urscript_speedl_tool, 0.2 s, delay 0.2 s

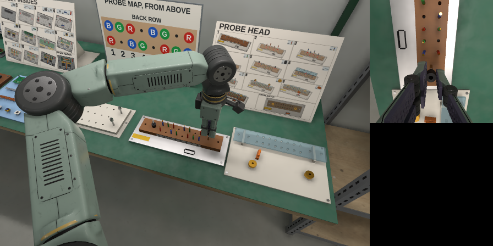R 74 537 411, 0 100 0, 29 0 96, 14. Base. Camera 621, -1 77 63, 100 1 0

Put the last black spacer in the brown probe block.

speedl(in_tool([0.001, 0.005, 0.017, 0.00, 0.00, 0.00]), a=5)
rq_move(254)
set_base([0.000, 0.000, 0.00])
